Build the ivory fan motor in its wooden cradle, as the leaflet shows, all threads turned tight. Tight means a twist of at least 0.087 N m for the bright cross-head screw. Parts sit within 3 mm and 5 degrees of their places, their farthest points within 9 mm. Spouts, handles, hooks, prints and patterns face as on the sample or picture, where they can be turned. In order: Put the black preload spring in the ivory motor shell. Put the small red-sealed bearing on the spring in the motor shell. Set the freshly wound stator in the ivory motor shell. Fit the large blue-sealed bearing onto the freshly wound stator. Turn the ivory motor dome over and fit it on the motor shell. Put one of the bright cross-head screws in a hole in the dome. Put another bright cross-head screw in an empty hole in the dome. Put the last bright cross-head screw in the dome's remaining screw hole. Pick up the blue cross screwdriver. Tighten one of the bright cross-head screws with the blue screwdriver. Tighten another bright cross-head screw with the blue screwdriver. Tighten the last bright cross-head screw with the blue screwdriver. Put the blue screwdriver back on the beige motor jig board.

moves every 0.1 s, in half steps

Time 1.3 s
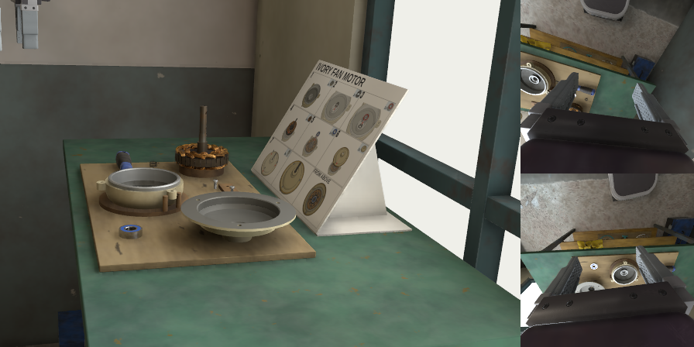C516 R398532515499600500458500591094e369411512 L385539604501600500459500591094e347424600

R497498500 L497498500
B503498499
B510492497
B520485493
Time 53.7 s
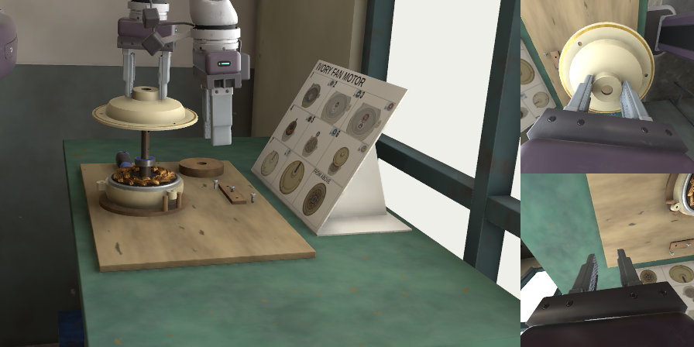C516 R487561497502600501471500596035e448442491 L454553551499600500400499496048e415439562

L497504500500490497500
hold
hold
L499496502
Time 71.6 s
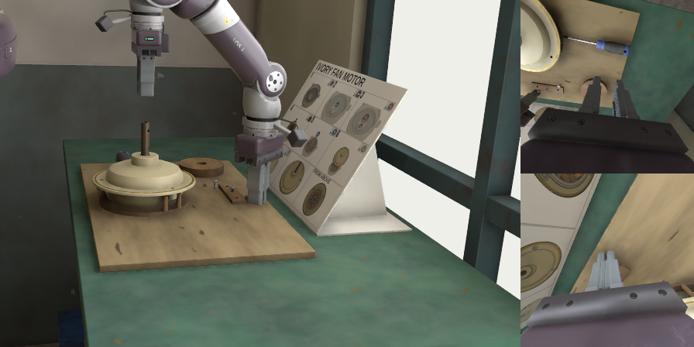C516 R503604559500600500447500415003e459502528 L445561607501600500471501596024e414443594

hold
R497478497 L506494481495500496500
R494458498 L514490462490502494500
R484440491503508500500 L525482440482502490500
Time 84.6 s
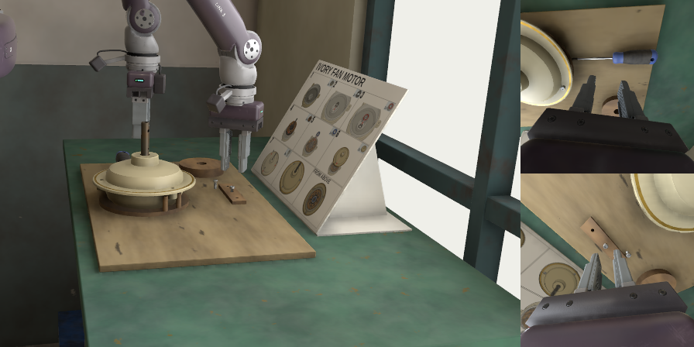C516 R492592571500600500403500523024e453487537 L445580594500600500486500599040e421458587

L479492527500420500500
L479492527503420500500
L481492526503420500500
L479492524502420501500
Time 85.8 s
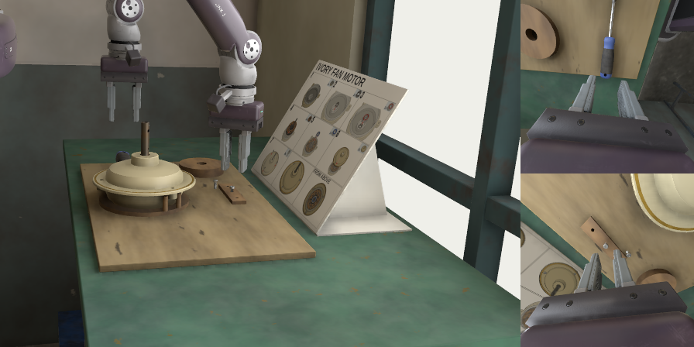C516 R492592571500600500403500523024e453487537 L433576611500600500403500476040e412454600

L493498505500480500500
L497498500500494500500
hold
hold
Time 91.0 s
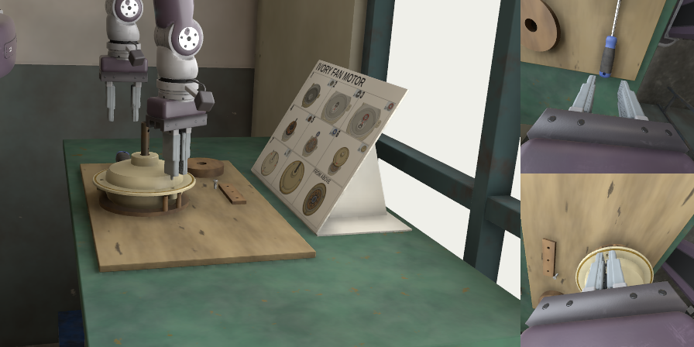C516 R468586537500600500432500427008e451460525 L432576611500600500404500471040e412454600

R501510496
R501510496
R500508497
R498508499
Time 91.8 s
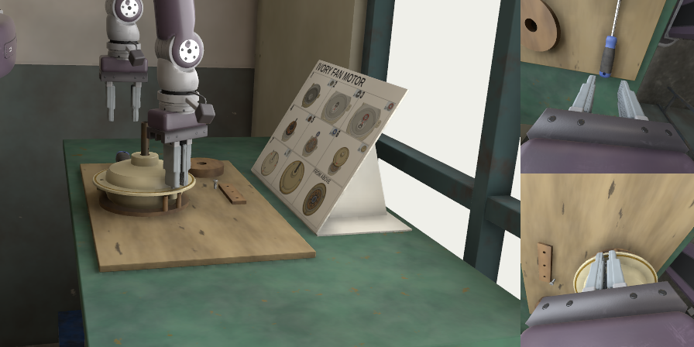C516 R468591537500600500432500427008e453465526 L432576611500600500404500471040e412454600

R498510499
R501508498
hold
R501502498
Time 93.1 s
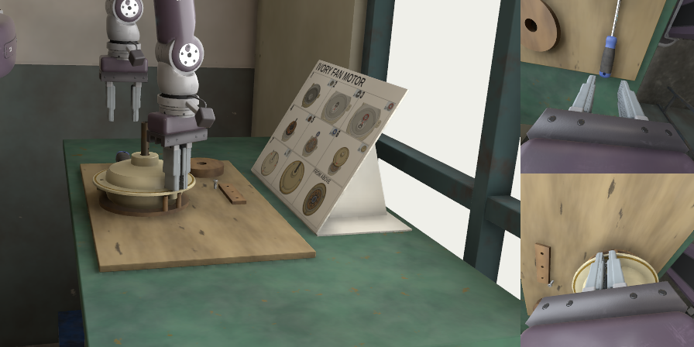C516 R468592537499600500432500427009e453466526 L433576611500600500404500471040e412454600

hold
R498498499500500500510
hold
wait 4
R500496497
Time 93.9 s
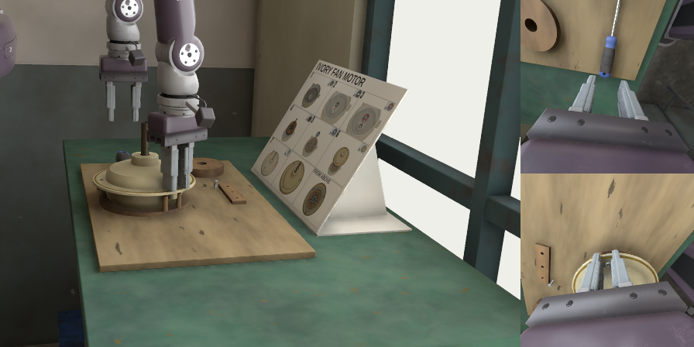C516 R468592537499600500432500427019e453466526 L433576611500600500404500471040e412454600

R500486497501500498500
R500476497
R498470499
R499470502500502500505
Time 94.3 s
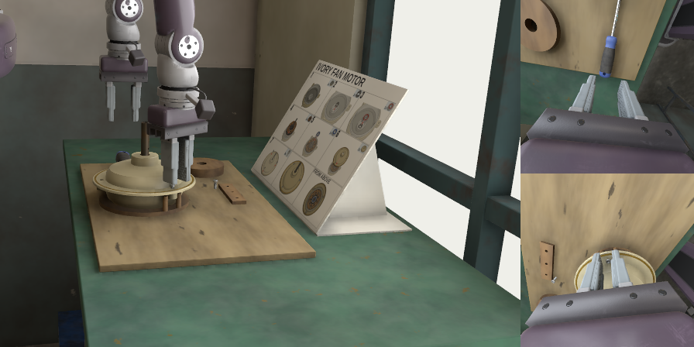C516 R468588537500600500432500427019e452462525 L432576611500600500404500471040e412454600

R502470513500512500500
R509470526500524500500
R517470551500540500500
R524474573500552500500
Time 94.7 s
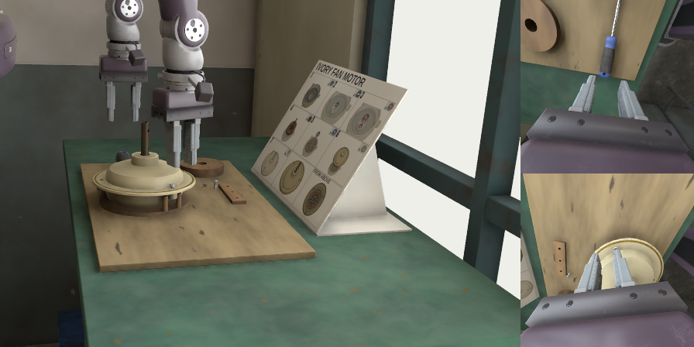C516 R470581543500600500420501440024e449459527 L432576611500600500404500471040e412454600

R529492586502556501500
R531510590502558501500
R529522589502560501500 L498498499
R529530586500558500500
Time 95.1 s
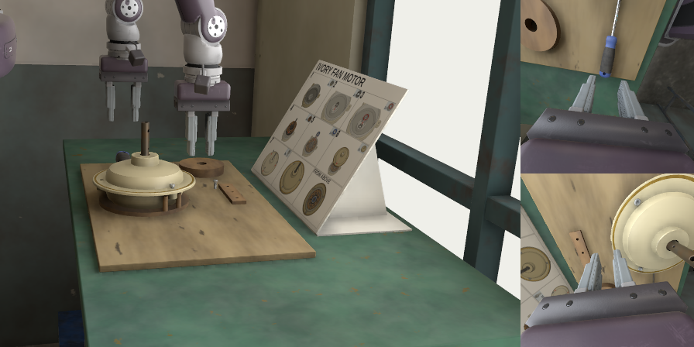C516 R477583562500600500402500479024e448467535 L432576611500600500404500471040e412454600

R527536582501556498500
R524538573503552500500
R520532554503540500500
R513522535503528500500
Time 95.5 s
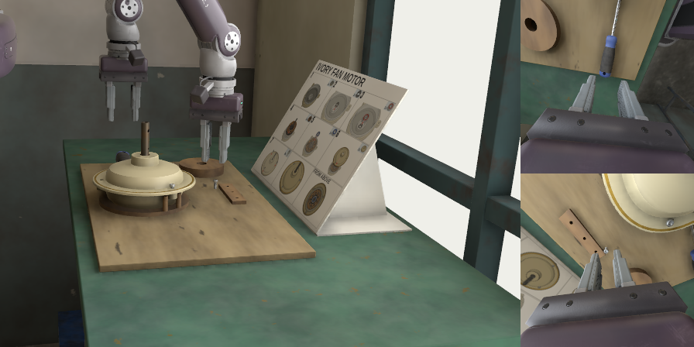C516 R482590578500600499401500516024e448484541 L432576611500600500404500471040e412454600

R505510515
hold
R500498497501500498500
hold
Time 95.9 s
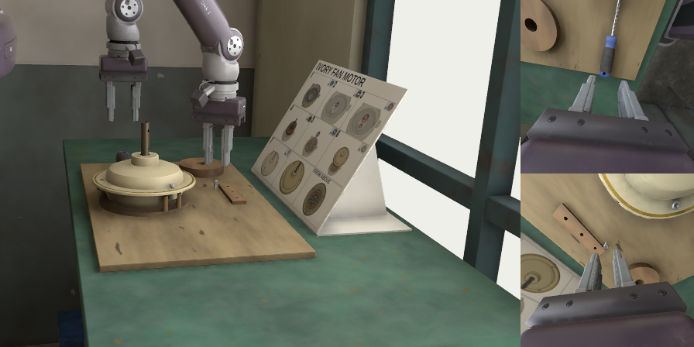C516 R483592580500600500402500522024e448487542 L432576611500600500404500471040e412454600

hold
R496510489
R496520480
R495528475
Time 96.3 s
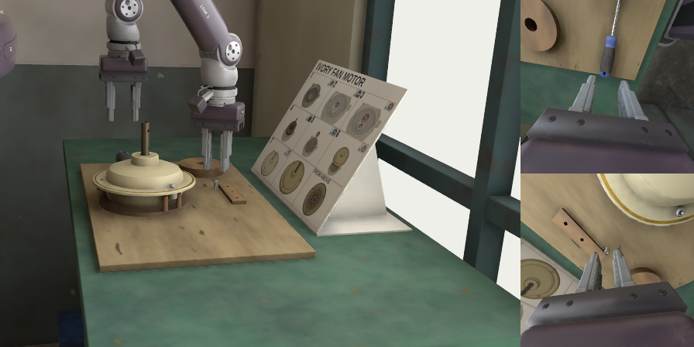C516 R483595578500600500402500522024e448487542 L432576611500600500404500471040e412454600

R497532479
R496530486
R497520495
R498510499
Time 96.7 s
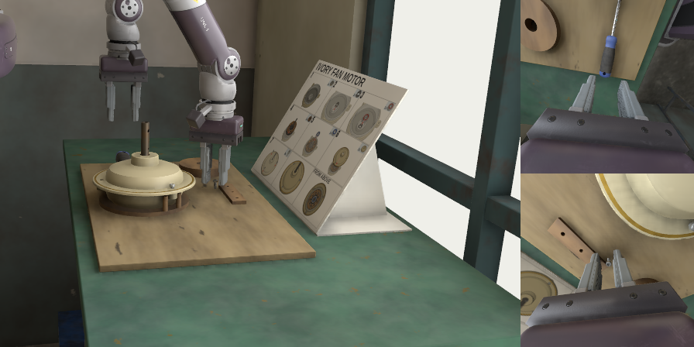C516 R482601575500600500402500522024e449491541 L432576611500600500404500471040e412454600

hold
hold
hold
R498498496500500500476
hold
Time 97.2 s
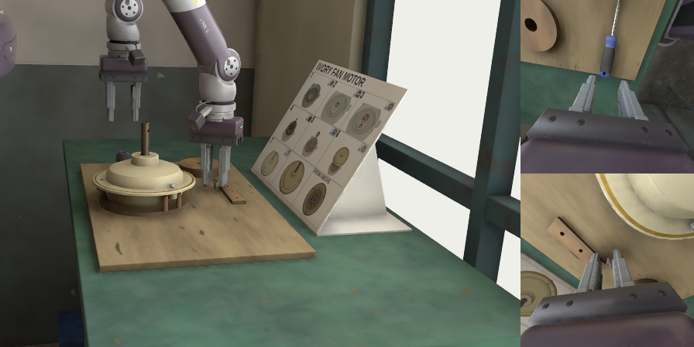C516 R483601575500600500402500522009e449492541 L432576611500600500404500471040e412454600

hold
hold
R497486497
R495466496500502500500
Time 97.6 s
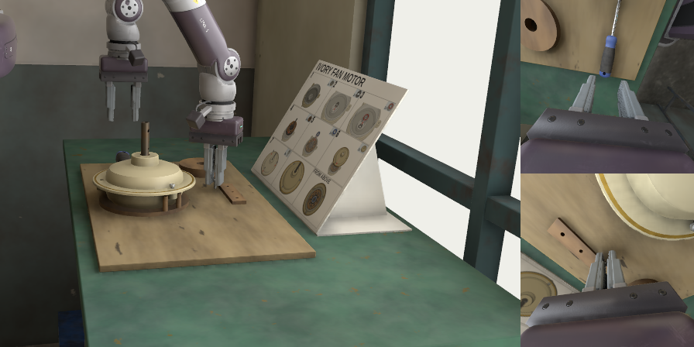C516 R482600575500600500402500522009e449491541 L432576611500600500404500471040e412454600

R487442491500510500500
R470422480500520500500
R452412470500530500500
R442410463499536502500
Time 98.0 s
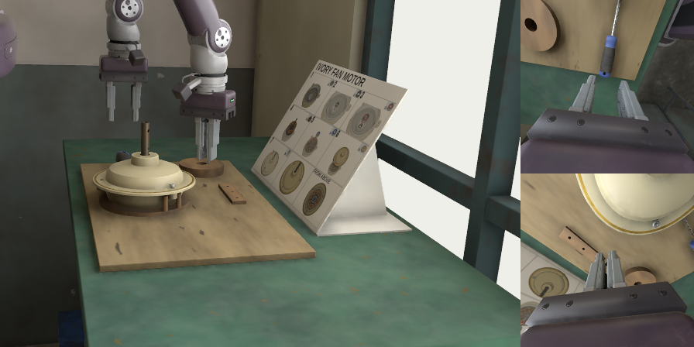C516 R477585572501600501406501535009e446473539 L432576611500600500404500471040e412454600

R437414459499538502500
R434420457500538503500
R428424454500538503500
R423432452497538503500
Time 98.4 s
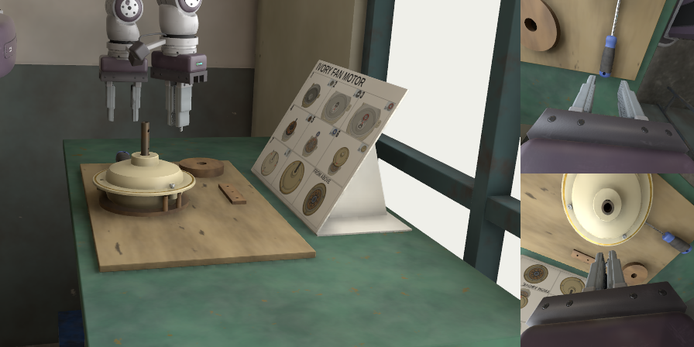C516 R463568564501600501419500559009e437452534 L432576611500600500404500471040e412454600

R418446448497540503500
R411466444499540502500
R412498446499540502500
R418536448500540503500
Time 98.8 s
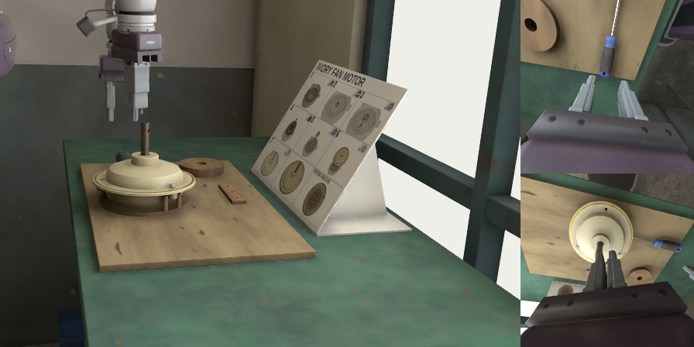C516 R446561553501600500440501580009e427440529 L432576611500600500404500471040e412454600

R434566457500540503500
R454584471499538502500
R469582481500532500500
R481562489503522500500
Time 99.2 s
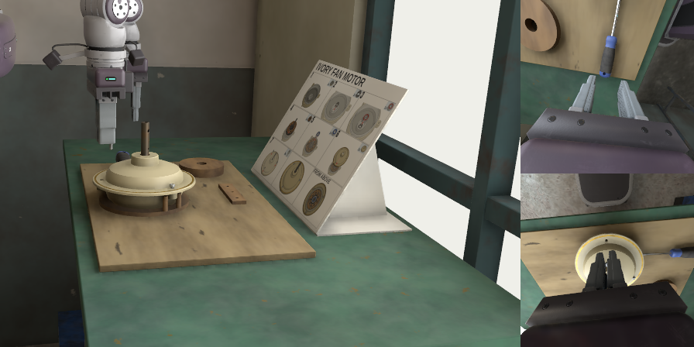C516 R435577547500600499463501593009e428450537 L433576611500600500404500471040e412454600

R488536492501514498500
R494514495
hold
hold
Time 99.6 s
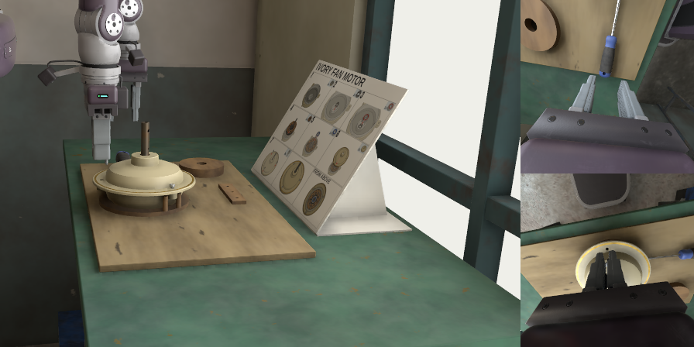C516 R434582546500600500469500595009e429454539 L432576611500600500404500471040e412454600

R500498497
hold
hold
hold
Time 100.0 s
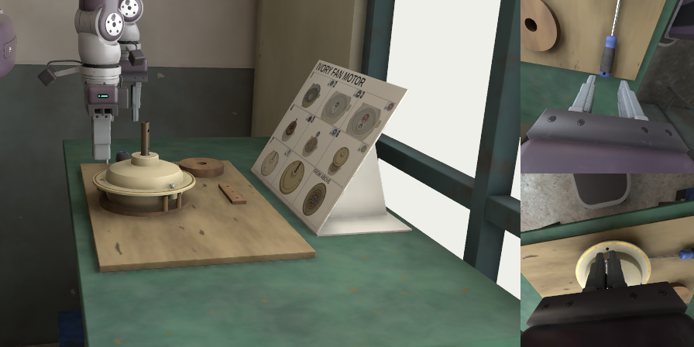C516 R434582546500600500469500595009e429454539 L432576611500600500404500471040e412454600

R497500497
R496504499
R494508498
R495510496500500500500
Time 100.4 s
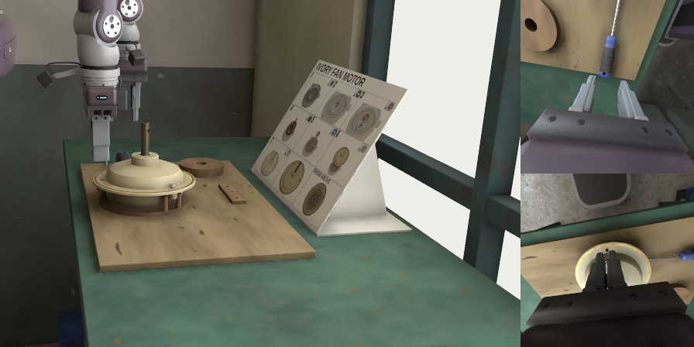C516 R433583546500600500469500595009e429455540 L432576611500600500404500471040e412454600

R494510495
R494508495
R495508496
R497508497
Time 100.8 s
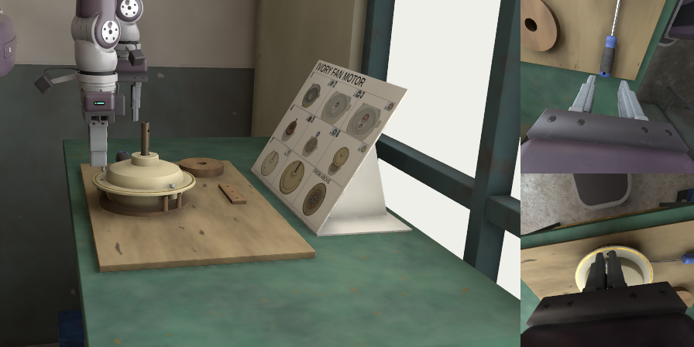C516 R432585545500600500469500595009e429458541 L432576611500600500404500471040e412454600

R497508497
R495510496
R497510497
R498510499
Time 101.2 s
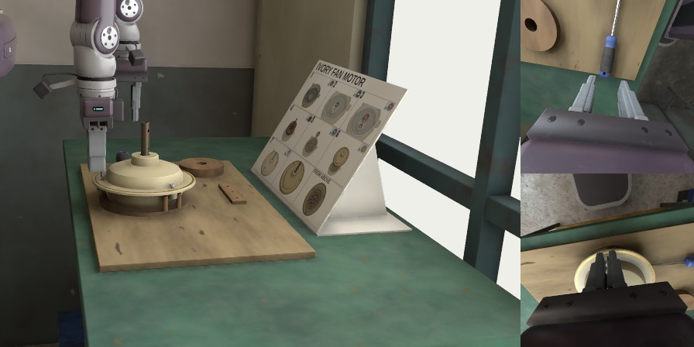C516 R432588545500600500469500595009e430460542 L432576611500600500404500471040e412454600

R498508499
R498508499
R498510499
R500510497
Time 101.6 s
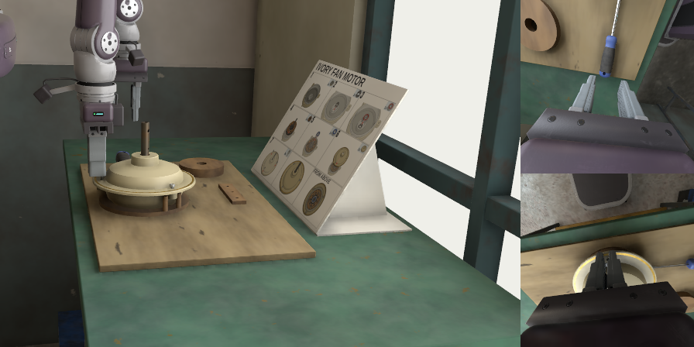C516 R432590545500600500469500595009e430462543 L432576611500600500404500471040e412454600

R500508497
R498508499
R500508497
hold
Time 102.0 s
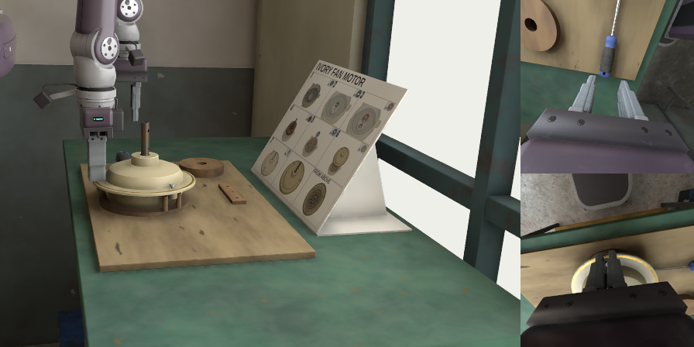C516 R432592545500600500469500595009e431464543 L432576611500600500404500471040e412454600

hold
R500498497
hold
hold
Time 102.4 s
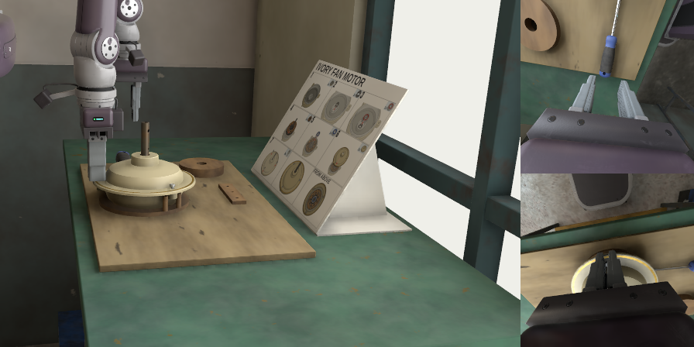C516 R432592545500600500469500595009e431464543 L432576611500600500404500471040e412454600

hold
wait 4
R500498497500500500510
R500498497500500500509
hold
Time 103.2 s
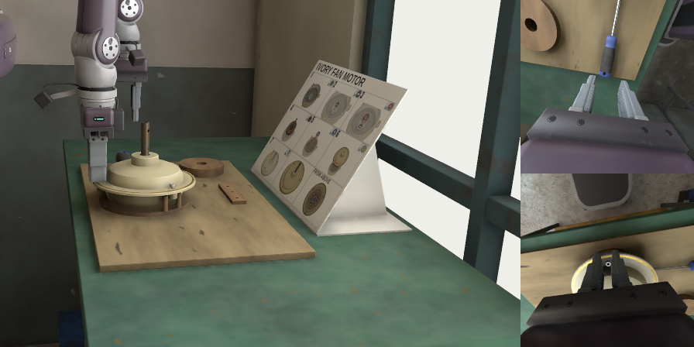C516 R432592545500600500469500595018e431464543 L432576611500600500404500471040e412454600

R497498497
hold
hold
R498496499
R500478497
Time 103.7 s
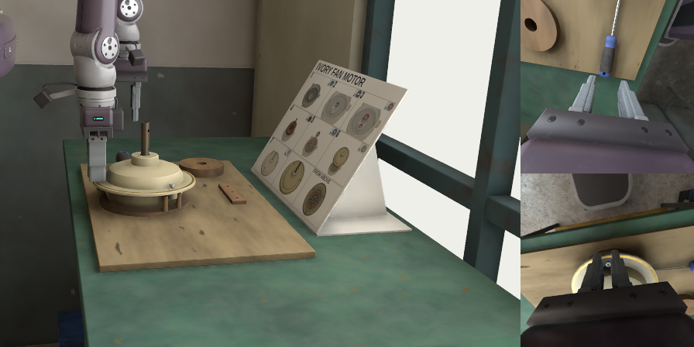C516 R432591545500600500469500595018e431463543 L432576611500600500404500471040e412454600

R500466497
R500474497
hold
R503494497499500502537 L500498497
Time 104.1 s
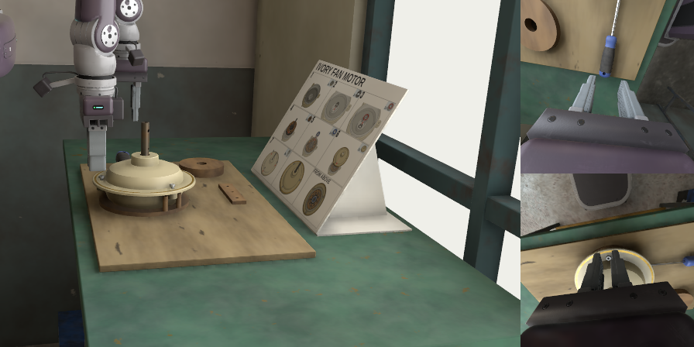C516 R432587545500600500469500595018e430459541 L432576611500600500404500471040e412454600

R508478497494500510500 L502500489
R514456496490500518500 L504504480
R517444496490500523500 L507504474
R527432497504500517500 L510512461
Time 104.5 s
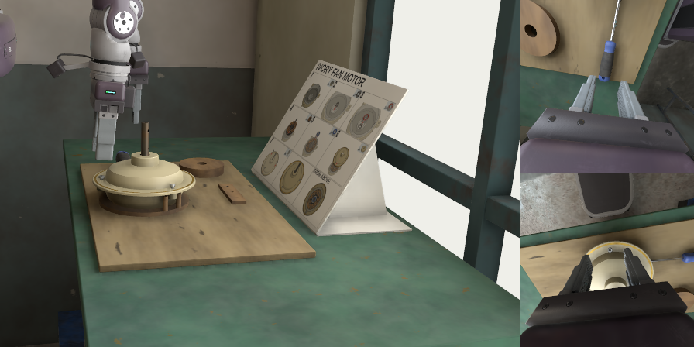C516 R435579545489599494469503595055e432453536 L433577608500600500404500471040e413454598

R543418502529500504500 L515526442
R550406506546500495500 L515532442
R556402506551500493500 L510530458
R554402507551500493500 L504520477
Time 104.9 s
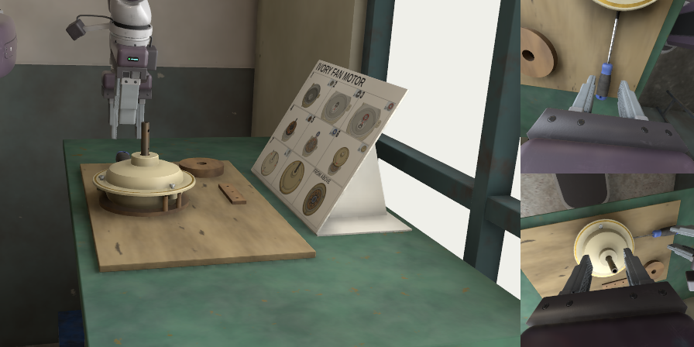C516 R445560546490597521469477592055e431439516 L437583598500600500404500471040e419460592

R555402510551500493500
R557402510549498492500
R560406510549498492500
R553422506542498494500 L498498499
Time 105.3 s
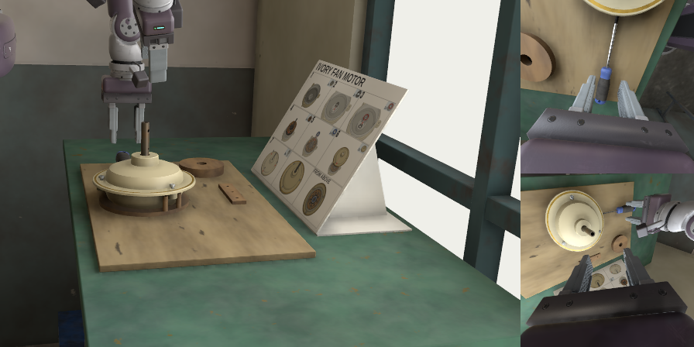C516 R458540548494583555467447578055e426434499 L437585597500600500404500471040e420461591

R543446502531498495500
R526470501518498497500
R507488501
hold
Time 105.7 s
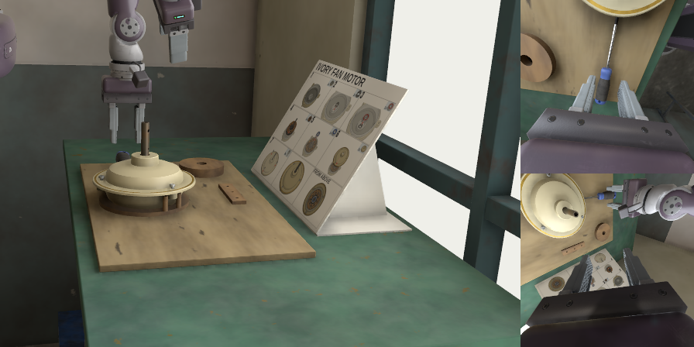C516 R464532548495574567465436569055e427434495 L437585597500600500404500471040e420460591

hold
hold
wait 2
R497500500
hold
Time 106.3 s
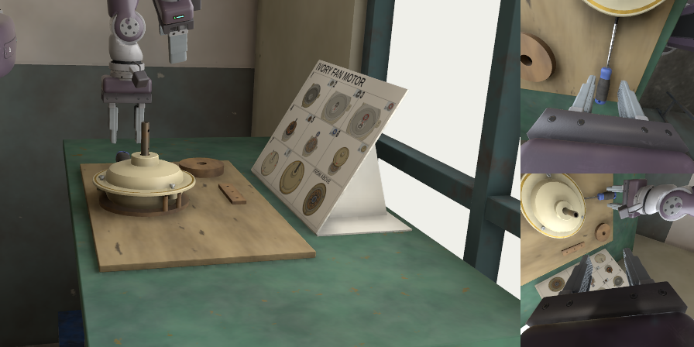C516 R464532549495574567465436569055e427434496 L437585597500600500404500471040e420460591

hold
L498502499
L500512500
L502526501
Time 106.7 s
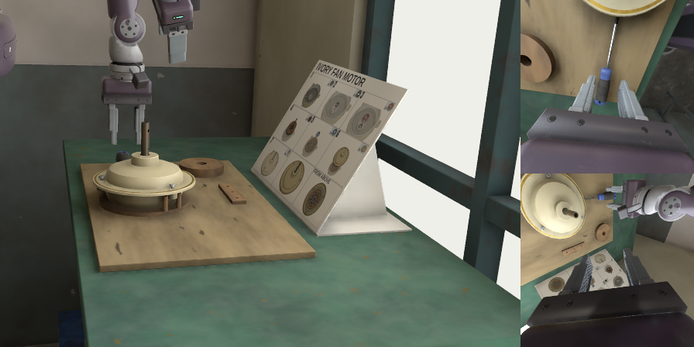C516 R464532549495574567465436569055e427434496 L437586597500600500404500471040e420462591

L500540500
L500546500
L497548500
L496544499
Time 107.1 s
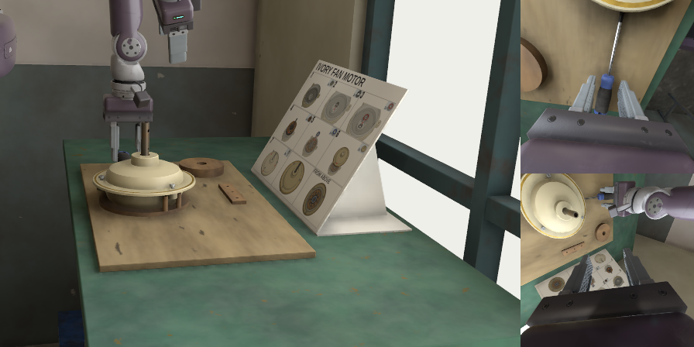C516 R464532549495574567465436569055e427434496 L438596597500600500404500471040e424471593

L497532497
L498520499
hold
L500502500
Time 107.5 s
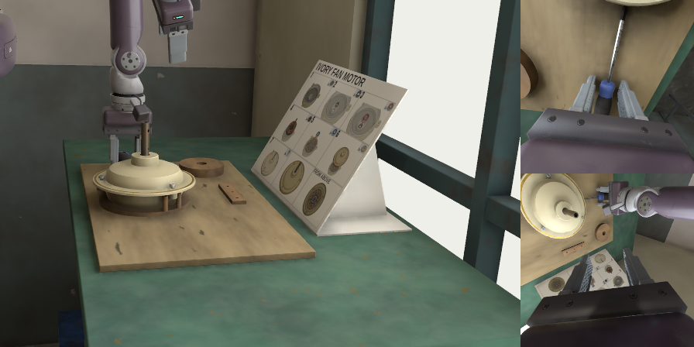C516 R464532549495574567465436569055e427434496 L437601597500600500404500471040e426475593

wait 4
L497498500
hold
hold
hold
L498498499500502500460
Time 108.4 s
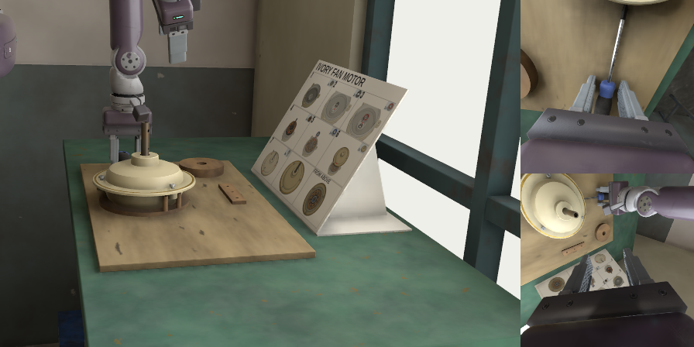C516 R464532549495574567465436569055e427434496 L437601597500600500404500471040e426476593

hold
hold
hold
L496494507
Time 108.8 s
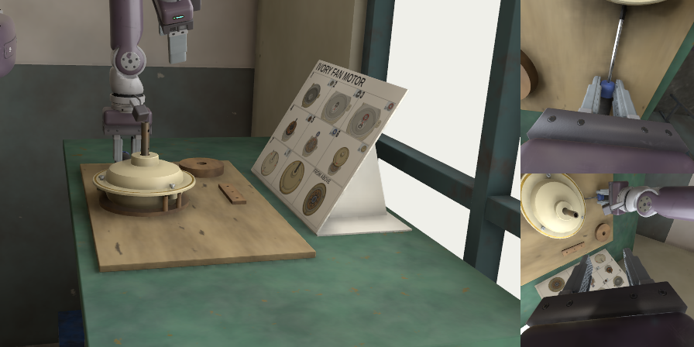C516 R464532549495574567465436569055e427434496 L437601597500600500404500472024e426476593

L492486519
R496506507 L489468522500504500500
R496522520 L491444516497510503500
R496532529 L495434506492528506500
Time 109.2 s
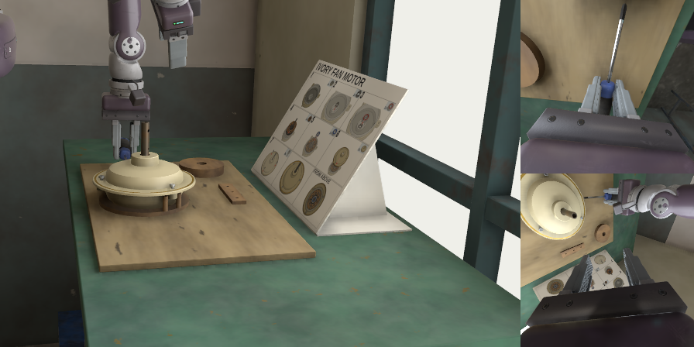C516 R463536552495574567465436569055e428435497 L436592601499600499403499477024e423469596

R496532529 L500442497488554508500
R497524521 L503450490486570507500
L508454488484576500500
Re491510498 L510456485484576491500e492484501
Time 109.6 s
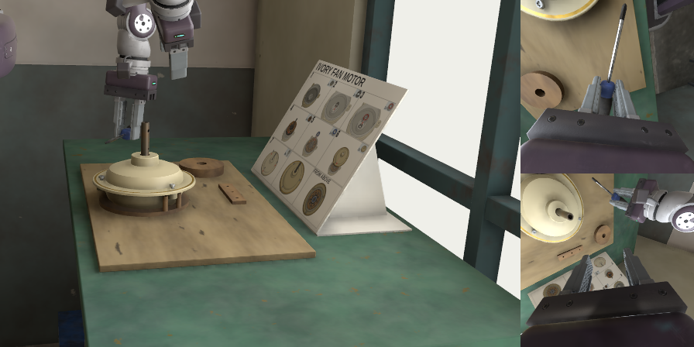C516 R463540555495575567465436569055e431439500 L437582599495599491404497528024e419461596

R497498497 L513458482485576484500
L514458480486576480500
L517460480486574480500
L520464480485572477500
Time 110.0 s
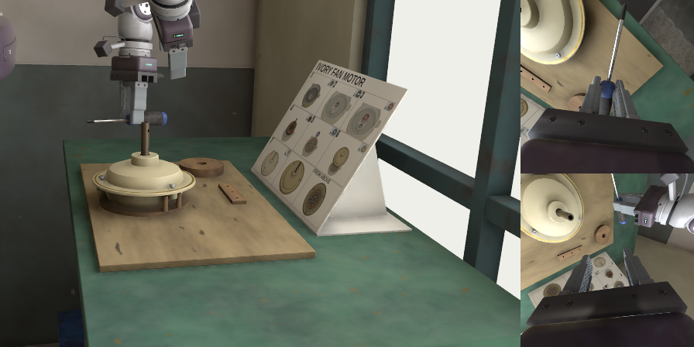C516 R463540555495574567465436569055e429440500 L441574595501598482434514574024e413455594

L522464477487574473500
L524466476488572471500
L523468473488572468500
L525472471489570467500
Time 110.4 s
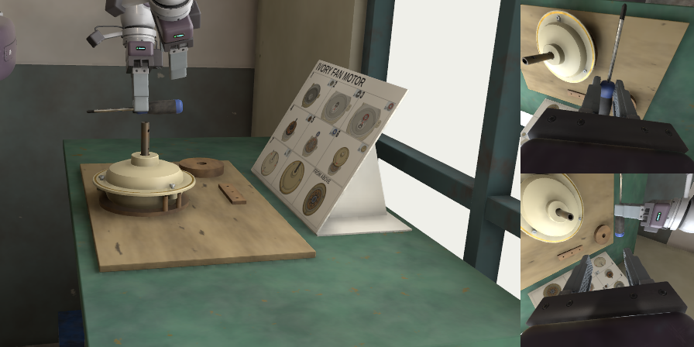C516 R463540555495574567465436569055e429440500 L446567590510595471486531594024e408453593

L528474471490570462500
L529476469491568461500
L529478469491566458500
L529480467494564455500
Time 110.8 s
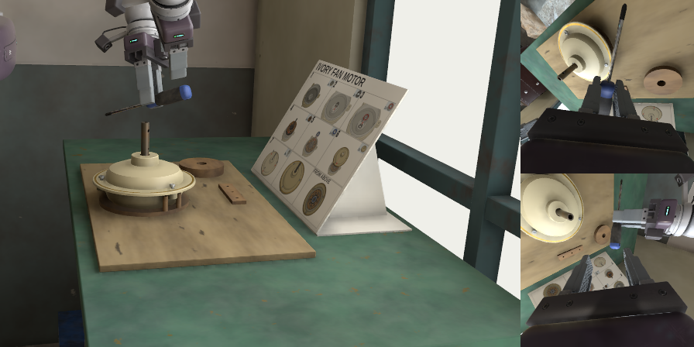C516 R463540555495574567465436569055e429440500 L453562583519589458541532585024e404455592

L529482467495562454500
L530486465495562451500
L531488466497560448500e507520504
Re503498503 L530490468499556446500e510520503
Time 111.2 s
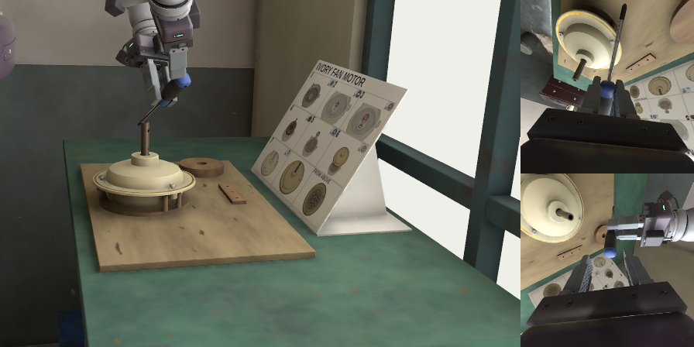C516 R463540555495574567465436569055e429440500 L460559576528579445582510556024e404460591

Re503498503 L530490468499552446500e512522505
Re503500503 L525492471499544452500e510524503
R497498500 L515496479500532463500
L508498488498518477500
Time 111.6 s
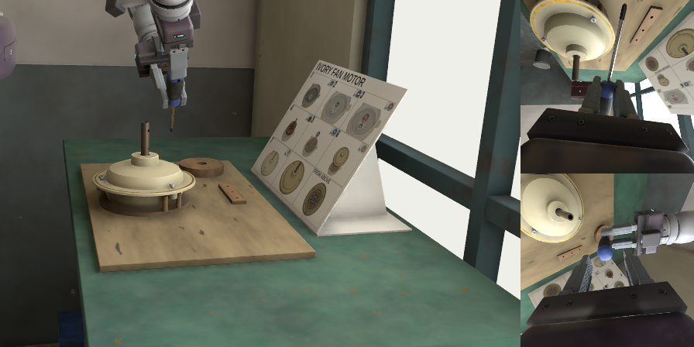C516 R463540555495574567465436569055e430439500 L465558571534569436594482530024e405464592

L502498494498508490500
L498498499500502497500
hold
hold
L497498497
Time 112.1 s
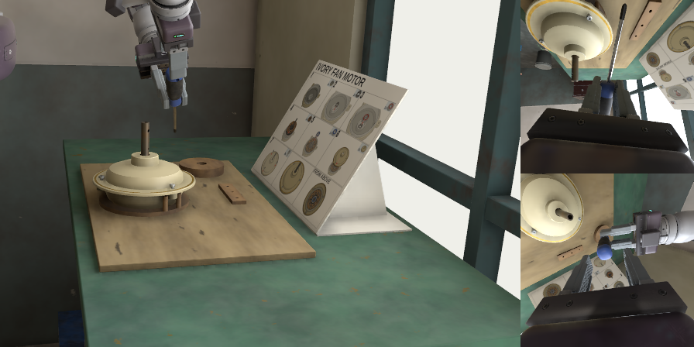C516 R463540555495574567465436569055e430439500 L465558571535568435594480529024e406465592

hold
R498496499
hold
hold
hold
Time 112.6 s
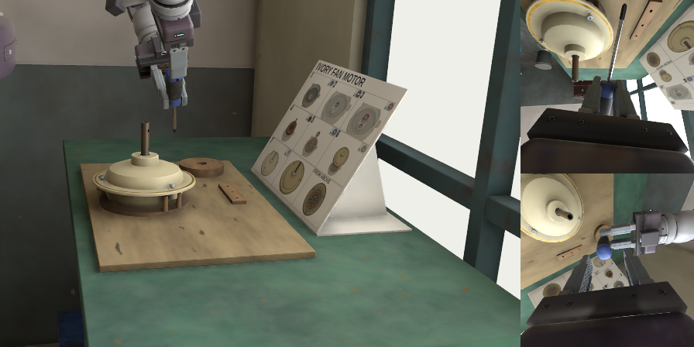C516 R463540555495574567465436569055e430439500 L465558571535568435594480529024e405465592

R498512506e516504512
R497528516
R498540524
R498546530
